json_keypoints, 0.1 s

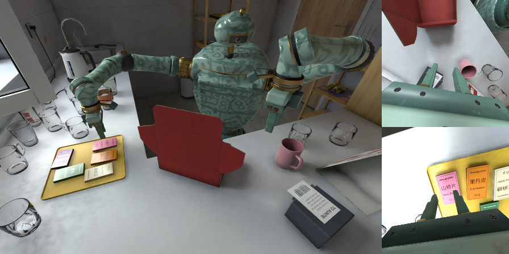R 624 -424 867, -1 0 -100, 74 67 -1, 38. L 549 227 1046, 0 0 -100, -96 29 0, 38. Base. Camera 1037 170 1369, -73 -31 -61, -38 92 -1
{"right": {"points": [625.2, -424.8, 987.1, 602.2, -443.9, 867.3, 645.1, -405.0, 866.9]}, "left": {"points": [549.4, 226.5, 1165.6, 521.3, 235.6, 1045.8, 576.7, 218.6, 1045.5]}, "base": [0.0, 0.0, 0.000]}

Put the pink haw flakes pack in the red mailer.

{"right": {"points": [629.9, -434.3, 983.3, 608.3, -454.1, 863.4, 650.2, -414.1, 863.3]}, "left": {"points": [549.4, 226.4, 1165.6, 521.2, 235.6, 1045.7, 576.5, 218.4, 1045.4]}, "base": [0.1, 0.1, 0.000]}
